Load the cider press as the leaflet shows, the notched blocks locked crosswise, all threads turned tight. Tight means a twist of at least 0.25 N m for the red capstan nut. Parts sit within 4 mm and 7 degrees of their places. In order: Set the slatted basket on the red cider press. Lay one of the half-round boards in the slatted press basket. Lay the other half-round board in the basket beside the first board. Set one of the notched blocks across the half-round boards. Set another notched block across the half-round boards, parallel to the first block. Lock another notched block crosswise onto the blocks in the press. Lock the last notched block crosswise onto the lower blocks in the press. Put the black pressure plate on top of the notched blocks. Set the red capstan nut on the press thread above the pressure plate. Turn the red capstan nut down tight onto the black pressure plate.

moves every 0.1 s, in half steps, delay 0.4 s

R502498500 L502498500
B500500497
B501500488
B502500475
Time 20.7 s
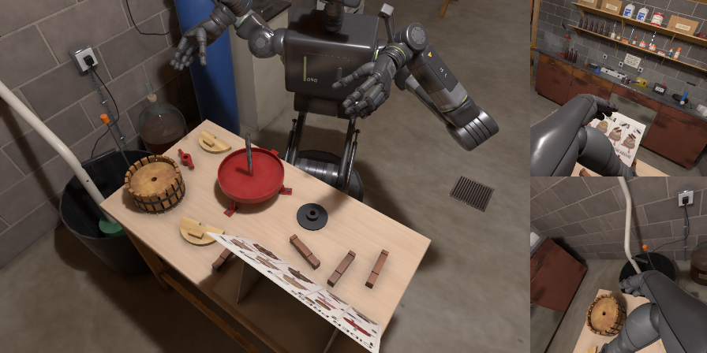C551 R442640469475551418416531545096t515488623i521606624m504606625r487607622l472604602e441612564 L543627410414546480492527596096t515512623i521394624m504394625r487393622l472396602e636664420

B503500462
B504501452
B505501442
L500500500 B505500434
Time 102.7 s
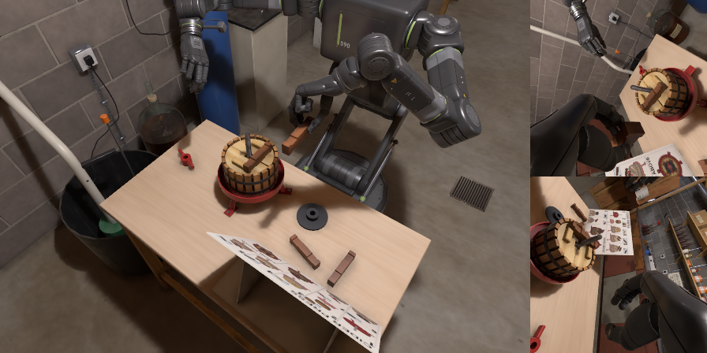C551 R442656463465587465549485414028t515525625i523568625m506568625r490540566l478539560e456639572 L519642405472588462581500441015t515469624i524439625m506439625r490457556l478459551e610646406

L422554568500502502500e439516531
L428562564e447522531
L437570556500502502500
L453576543
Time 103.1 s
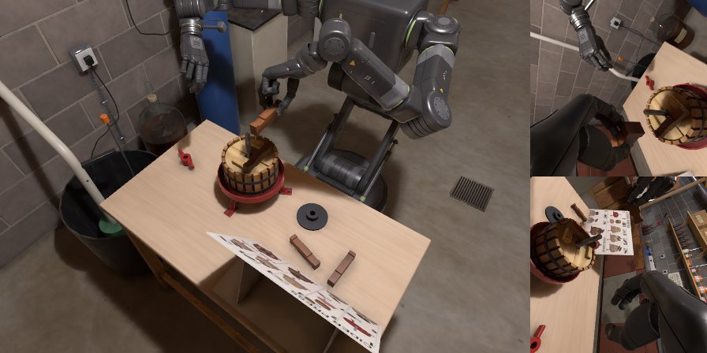C551 R442656463465587465549485414028t515525625i523568625m506568625r490540566l479539560e456639572 L501643420472588462580500440015t515469624i524439625m506439625r490457556l478459551e593644411

L469584527
L484586516
L496588508t502479493
L502576502
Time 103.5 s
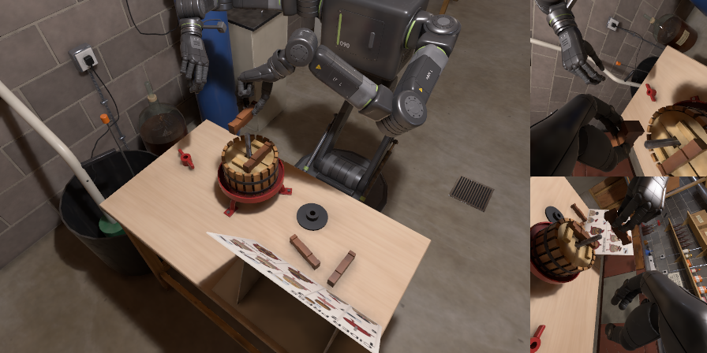C551 R442656463465587465549485414028t515525625i523568625m506568625r490540566l478539560e456639572 L485655433471588463579500439015t516468624i523439625m506439625r490457556l478459551e582648417

L504556500
L502532500
L502514500
L504502500
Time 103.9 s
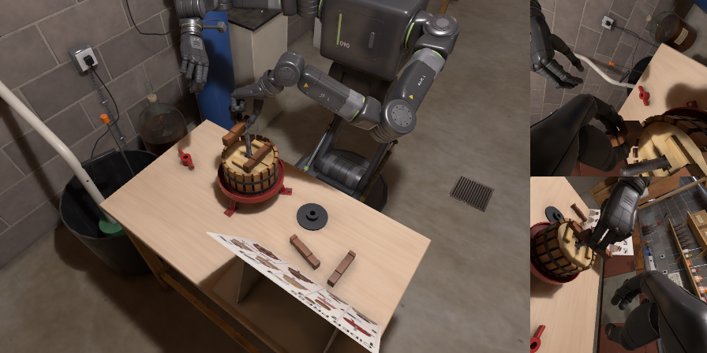C551 R442656463465587465549485414028t515525625i523568625m506568625r490540566l479539560e456639572 L480673437471588463579500439015t516468624i523439625m506439625r490457556l478459551e581658420

hold
L504496500
Lt501479493
hold
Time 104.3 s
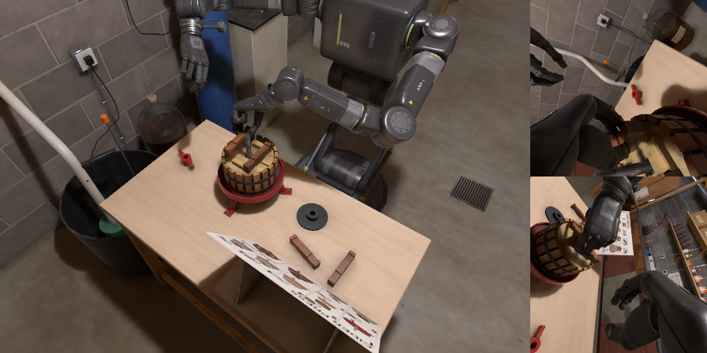C551 R442656463465587465549485414028t515525625i523568625m506568625r490540566l478539560e456639572 L480682437470588463579501439015t515469624i523439625m506439625r490457556l478459551e583663421

hold
L504496498
hold
hold
hold
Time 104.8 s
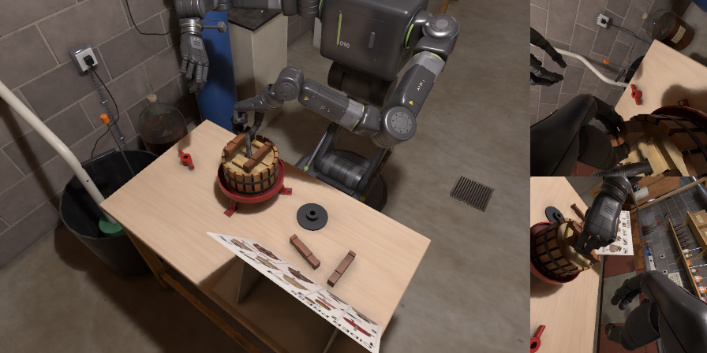C551 R442656463465587465549485414028t515525625i523568625m506568625r490540566l478539560e456639572 L480682437470588463579501439015t515469624i523439625m506439625r490457556l478459551e583663421

L502504502498502500500t501480493i499511497
L502510504t501482494i499510497m500509496
L504516504t501483494i499509497
L504518502t501484495m500508497
